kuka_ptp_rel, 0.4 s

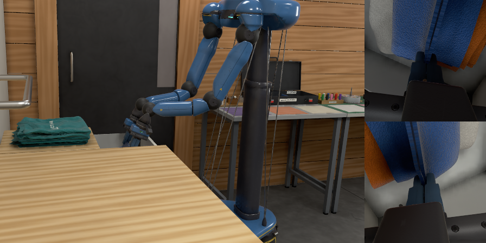R joints -17 19 66 -8 -63 -71, 611 -78 739, 40 0 -92, 92 0 40, 6. L joints -17 19 68 -8 -64 -71, 612 79 745, 40 0 -92, -92 0 -40, 6. Torso joints 677. Base. Camera 1050 2068 1384, -32 -92 -23, -95 32 4

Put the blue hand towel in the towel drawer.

R: PTP_REL {A1 -0.02, A2 -0.07, A3 -0.89, A4 0.26, A5 0.31, A6 0.02}
R: GRIP(4.5)
L: PTP_REL {A1 -0.05, A2 -0.16, A3 -0.56, A4 0.23, A5 0.08, A6 -0.01}
L: GRIP(0.4)
